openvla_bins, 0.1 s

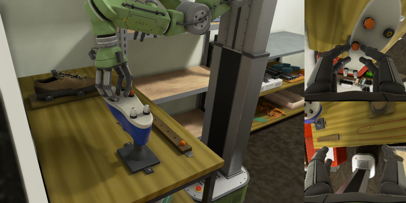R -35 -307 1158, -19 98 0, -45 -9 89, 126, tips 18 -74 147, 18 74 147, -18 74 147, -18 -74 147. L -110 -22 771, 11 92 36, 62 -35 70, 23, tips 18 19 147, 18 -20 147, -18 -19 146, -18 19 147. Base. Camera 538, 2 -88 -47

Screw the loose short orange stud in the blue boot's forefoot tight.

128 128 128 128 128 128 255 128 128 128 128 128 128 128 128 128 128 128 128 128 128 128 128 130 129 32 128 126 128 128 131 128 128 130 128 128 126 128 128 128 128
